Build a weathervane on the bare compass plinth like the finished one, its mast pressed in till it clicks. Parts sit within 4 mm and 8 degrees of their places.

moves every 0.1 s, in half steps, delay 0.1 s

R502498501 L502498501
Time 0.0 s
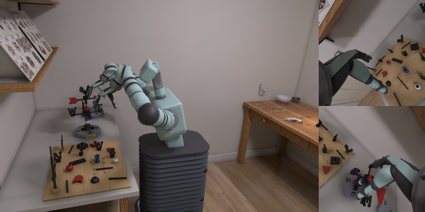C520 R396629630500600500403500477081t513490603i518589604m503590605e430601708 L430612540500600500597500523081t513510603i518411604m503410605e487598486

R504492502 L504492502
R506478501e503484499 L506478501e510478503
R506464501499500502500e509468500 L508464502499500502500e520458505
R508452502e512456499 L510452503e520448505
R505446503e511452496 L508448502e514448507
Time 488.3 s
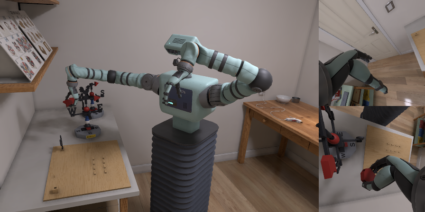C520 R359632610437575518566565463035t512515604i518562605m504563605e418600656 L510577481500600500563500578081t513510603i518411604m503410605e595557481

B486486500
B494494500
hold
hold
hold
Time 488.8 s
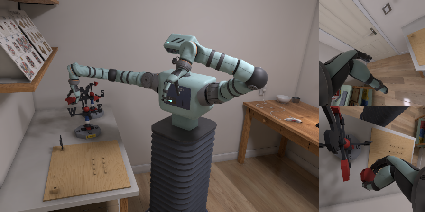C520 R358632617436575519566565463035t512515604i518562605m504563605e417600666 L509578487500600500563500578081t513510603i518411604m503410605e594557491

hold
hold
hold
hold
hold
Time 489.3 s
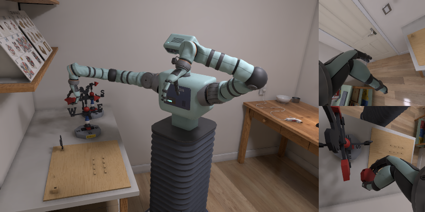C520 R358632617437575519566565463035t512515604i518562605m504563605e417600666 L509577487500600500563500578081t513510603i518411604m503410605e594556490

R491484509501502507500
R477470524501506516500
R463458542501506525500
R454448555503506533500 L504496504
R451444567507506535500
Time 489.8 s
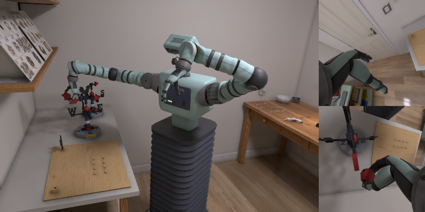C520 R351625624427565522555574461035t512515604i518562605m504563605e418599668 L509577487500600500563500578081t513510603i518411604m503410605e594556490

R453446575509504536500e515516523
R467452584511502535500e520530531
R479460595514502534500e525540535
R493468602515500532500e532552539
R508476609519500530500e538560540
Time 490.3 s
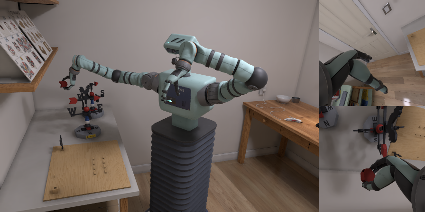C520 R340611649410534528526592469035t512515604i518562605m504563605e425607678 L509577487500600500563500578081t513510603i518411604m503410605e594556490

R518488610522500527500
R524500608524500523500
R527512606523500521500
R531526603524502519500
R531542599526502515500
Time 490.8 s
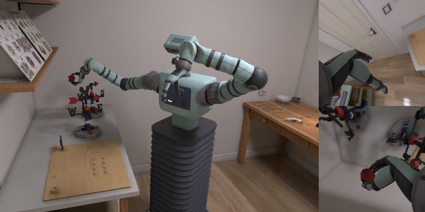C520 R346613679406509532506599489035t512515604i518562605m504563605e440624688 L509577487500600500563500578081t513510603i518411604m503410605e594556490

R532554592523502512500
R530564582512502508500
R527570570e559546507
R520564553502500501500e545538500
R516556539
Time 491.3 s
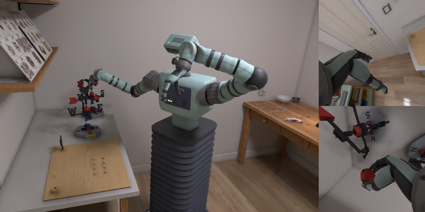C520 R352629699406500533500600500035t512515604i518562605m504563605e455635692 L509577487500600500563500578081t513510603i518411604m503410605e594556490

R513544527
R510532516
R506516510
hold
hold
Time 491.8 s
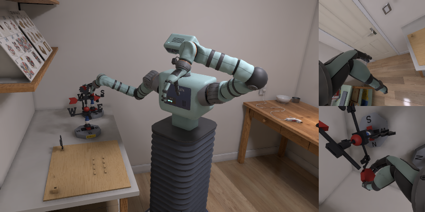C520 R354638704406500533500600500035t512515604i518562605m504563605e462640692 L509577487500600500563500578081t513510603i518411604m503410605e594556490

hold
hold
hold
R501494498
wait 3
R504496502498492499500
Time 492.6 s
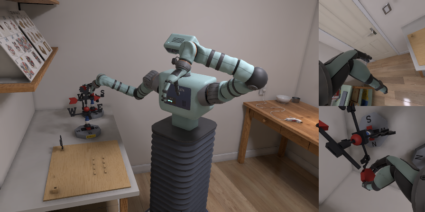C520 R354638704406500533500600500035t512515604i518562605m504563605e462640692 L509577487500600500563500578081t513510603i518411604m503410605e594556490

R504496504496484498500
R504496504496478500500
R506494505496476500500
R507494508496482500500
R504494509497490501500
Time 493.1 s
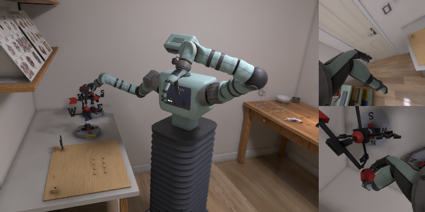C520 R355638705401502517501600497035t512515604i518562605m504563605e465637695 L509577487500600500563500578081t513510603i518411604m503410605e594556490

R504496506
R504496502500498500500
hold
hold
R504496502e499504497
R504498506501498498500e499504497
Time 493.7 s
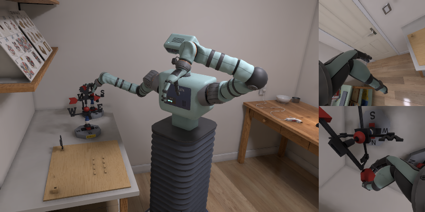C520 R355638706401501513501600496035t512515604i518562605m504563605e466636696 L509577487500600500563500578081t513510603i518411604m503410605e594556490

R505496507e502500501
R504494504
hold
R502496501
hold
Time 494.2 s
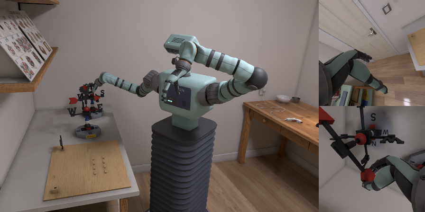C520 R355638707401502512502600496035t512515604i518562605m504563605e466636696 L509577487500600500563500578081t513510603i518411604m503410605e594557490

R504498502
hold
R505496503
hold
R504494502
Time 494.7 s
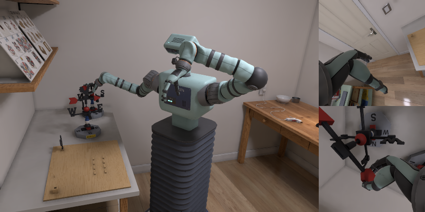C520 R356638707401502512502600496035t512515604i518562605m504563605e466636696 L509577487500600500563500578081t513510603i518411604m503410605e594557490

hold
R502496501
hold
hold
R505496507
R506496514
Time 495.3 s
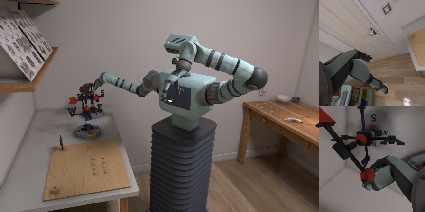C520 R356638708401502512502600496035t512515604i518562605m504563605e466636696 L509577487500600500563500578081t513510603i518411604m503410605e594557490

R508498515
R507496513
R505496507
R503496504t503520495i499487497m500494499
hold
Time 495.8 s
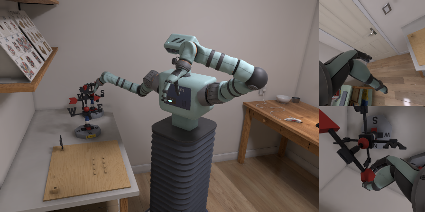C520 R357638711401502512502600496035t512515604i518562605m504563605e467635697 L509577487500600500563500578081t513510603i518411604m503410605e594557490

hold
Rt503515497i499490498m500495499
Rt501505500i500497500m500498500
Rt500499500i500501500m500501500
Rt500499500i501501500
Rt500499500i500502500m500502500
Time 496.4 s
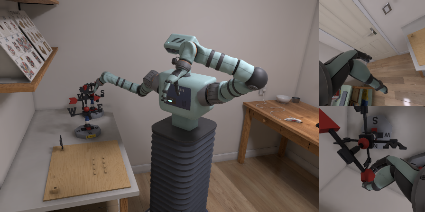C520 R357638711401502512502600496038t512513604i517564605m503564605e467635697 L509577487500600500563500578081t513510603i518411604m503410605e594557490

Rt500498500i500502500m500503500
Rt500494500i500506500m500506500
Rt501492500i500508500m500508500
Ri500507500
hold
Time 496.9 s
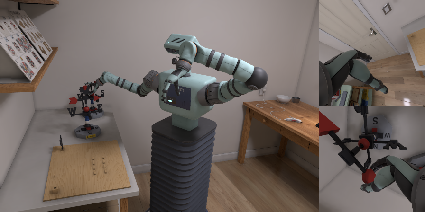C520 R357638711401502512502600496051t512507605i518570605m503571605e468635697 L509577487500600500563500578081t513510603i518411604m503410605e594557490

Ri500502500
hold
R507496499
R523496498
R538492492
R535480471
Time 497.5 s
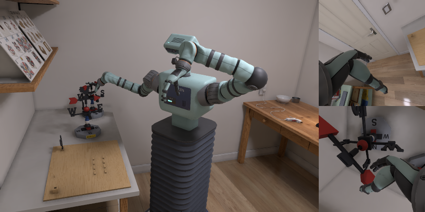C520 R360638711401502512502600496056t513505604i518573605m503573605e470635697 L509577487500600500563500578081t513510603i518411604m503410605e594557490

R523466449e512500504
R506456436e488494501
R489450425
R482444417
R482442415
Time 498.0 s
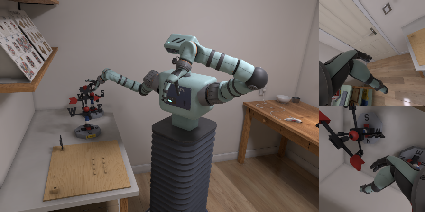C520 R362628695401502513502600496056t513505604i518573605m503573605e470634699 L509577487500600500563500578081t513510603i518411604m503410605e594556490

R483436418496500503500e445466497
R486430421489502504500e444468492
R488432431480504503500
R490434439472508506500
R491440442469510509500
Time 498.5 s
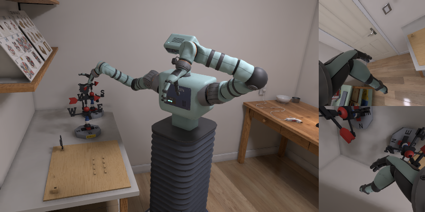C520 R357610672401501517498598483056t513505604i518573605m503573605e453622697 L509577487500600500563500578081t513510603i518411604m503410605e594556490

R493446443466510510500
R492452445468512511500
R493456443468514511500
R495464439468514511500
R496474437470514511500
